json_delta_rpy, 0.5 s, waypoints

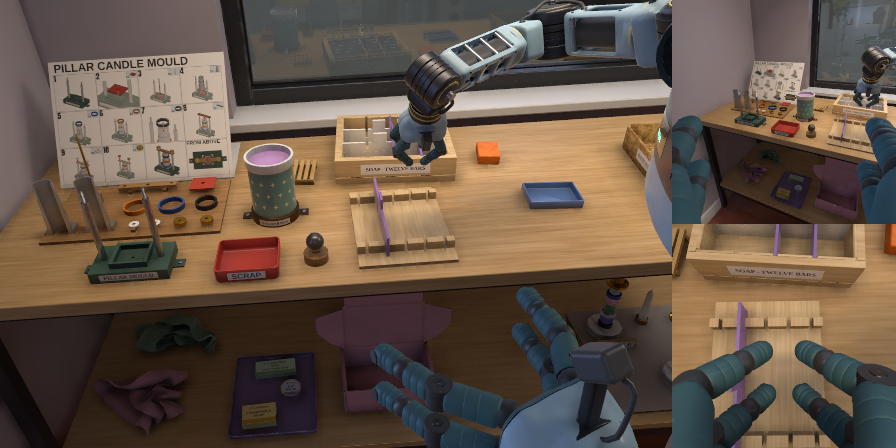R 461 -304 168, 19 -49 -85, -94 -35 -1, 15, tips 19 -15 131, 19 16 131, -19 14 131, -19 -14 131. L 307 355 352, 70 -71 -7, -72 -70 -3, 112, tips 19 66 131, 19 -66 131, -19 -66 131, -19 66 131. Base. Camera 296 666 677, 27 -78 -57, -95 -30 -5

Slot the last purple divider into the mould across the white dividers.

{"right": {"position": {"x": 8.8, "y": 3.7, "z": -2.8}, "rotation": {"roll": -0.2, "pitch": 0.7, "yaw": 0.0}, "thumb": {"thumb_x": 0.0, "thumb_y": 0.3, "thumb_z": 0.1}, "index": {"index_x": 0.0, "index_y": -0.2, "index_z": -0.1}, "middle": {"middle_x": 0.0, "middle_y": 0.0, "middle_z": -0.4}, "ring": {"ring_x": 0.0, "ring_y": 0.1, "ring_z": 0.0}}, "left": {"position": {"x": 9.9, "y": 4.5, "z": -4.4}, "rotation": {"roll": -0.2, "pitch": 0.7, "yaw": 0.0}}, "base": {"forward": 61.8, "left": 19.2, "turn_left": 0.0}}
